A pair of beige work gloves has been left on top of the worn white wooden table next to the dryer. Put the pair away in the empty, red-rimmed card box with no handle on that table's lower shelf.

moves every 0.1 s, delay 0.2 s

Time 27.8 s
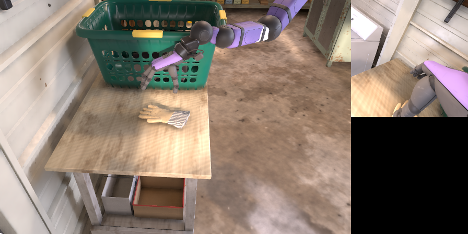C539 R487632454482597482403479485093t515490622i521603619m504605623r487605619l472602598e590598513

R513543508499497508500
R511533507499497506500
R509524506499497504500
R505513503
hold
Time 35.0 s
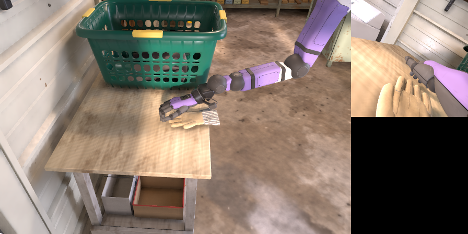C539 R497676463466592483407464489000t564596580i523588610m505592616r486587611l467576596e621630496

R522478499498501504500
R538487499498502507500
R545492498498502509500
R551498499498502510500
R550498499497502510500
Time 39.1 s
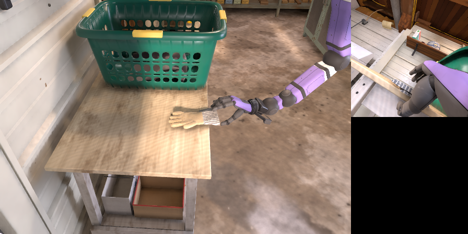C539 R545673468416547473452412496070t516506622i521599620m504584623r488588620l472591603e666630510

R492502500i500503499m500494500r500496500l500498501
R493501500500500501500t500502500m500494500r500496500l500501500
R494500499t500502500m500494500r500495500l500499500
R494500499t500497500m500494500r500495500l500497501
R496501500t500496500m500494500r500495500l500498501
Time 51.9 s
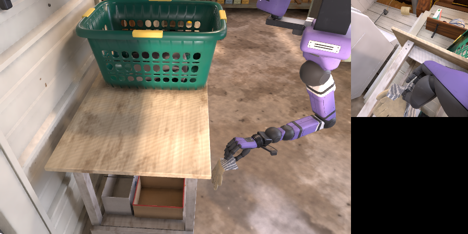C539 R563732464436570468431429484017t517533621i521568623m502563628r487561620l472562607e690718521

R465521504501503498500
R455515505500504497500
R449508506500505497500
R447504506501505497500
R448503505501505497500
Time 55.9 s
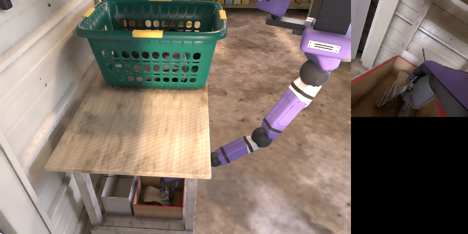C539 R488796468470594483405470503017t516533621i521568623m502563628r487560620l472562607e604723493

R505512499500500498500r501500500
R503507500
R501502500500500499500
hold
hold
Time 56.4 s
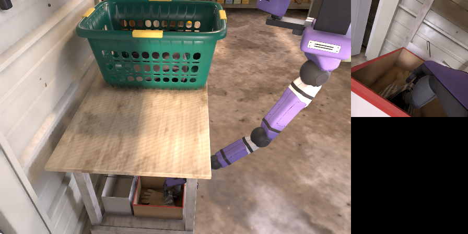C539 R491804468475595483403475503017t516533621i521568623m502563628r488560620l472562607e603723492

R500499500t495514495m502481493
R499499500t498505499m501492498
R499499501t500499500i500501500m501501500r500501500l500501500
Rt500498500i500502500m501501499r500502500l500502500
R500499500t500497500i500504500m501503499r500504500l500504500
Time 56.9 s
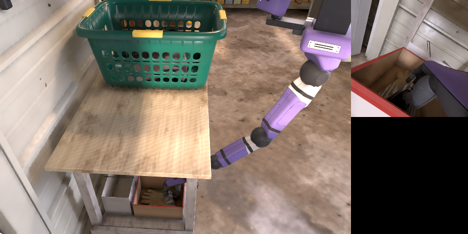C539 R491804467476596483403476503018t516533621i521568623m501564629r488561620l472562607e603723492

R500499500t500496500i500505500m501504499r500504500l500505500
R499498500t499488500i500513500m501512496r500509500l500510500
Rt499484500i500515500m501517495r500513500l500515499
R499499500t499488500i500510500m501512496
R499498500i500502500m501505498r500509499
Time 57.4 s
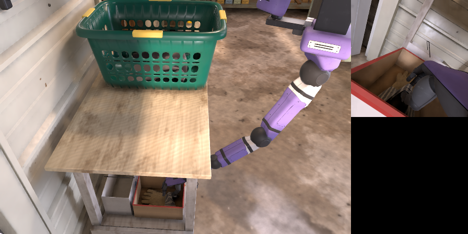C539 R491803468476596483403476503032t516526622i521575623m503570627r488567620l472569608e603723492

R499491500500500501500t499499500i500497500m500500499l500503500
R499483500i500495500m500499499
R500473500500500501500m500499500
R499464500500500502500
R501459500500500503500
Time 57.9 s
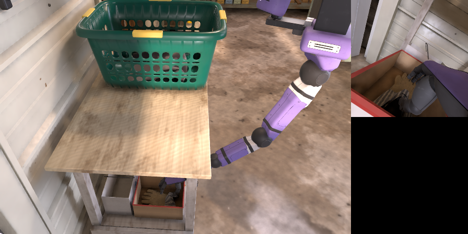C539 R491799468475595483403475503052t515515622i521582623m504581623r488580619l472582606e605724493

R505458501500500503500
R516461504500500503500
R529467506500501504500
R542477508500502504500
R548485509500502504500
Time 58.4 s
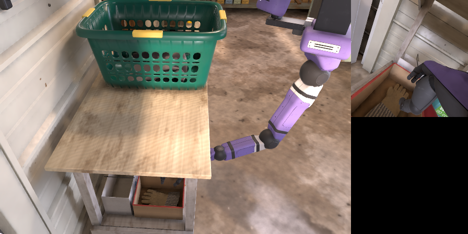C539 R493778468470594484405470503050t515515622i521580623m504581623r488581619l472582606e616728495

R550489510501502504500
R549491511501502504500
R544493509500501504500
R536494507500501503500
R526495505500501502500
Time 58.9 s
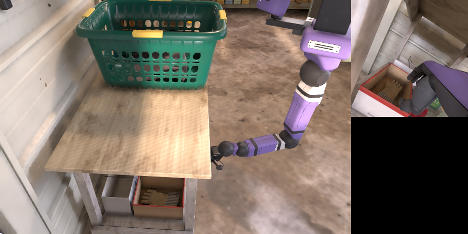C539 R517768474462591486407463507050t515515622i521580623m504581623r488581619l472582606e644733501

R517497503
R508499502500500501500
hold
hold
hold
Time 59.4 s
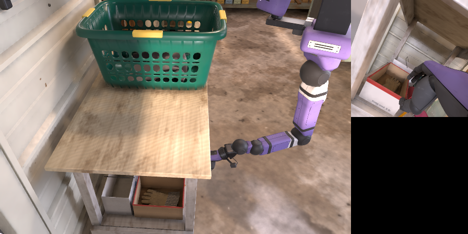C539 R530766476459590486409459508050t515515622i521580623m504581623r488581619l472582606e657732505

hold
hold
hold
hold
hold
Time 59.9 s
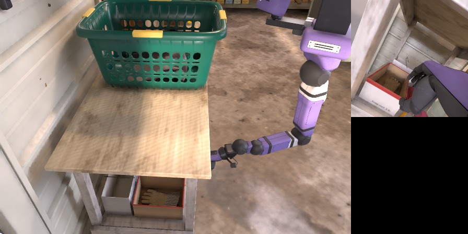C539 R530766476458590486409459508050t515515622i521580623m504581623r488581619l472582606e657732505

hold
hold
hold
hold
hold
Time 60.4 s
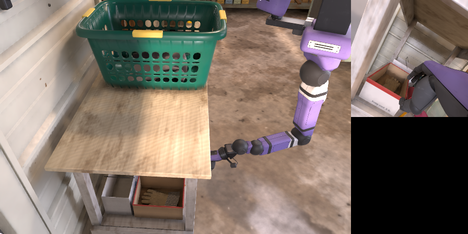C539 R530766476458590486409459508050t515515622i521580623m504581623r488581619l472582606e657732505

done
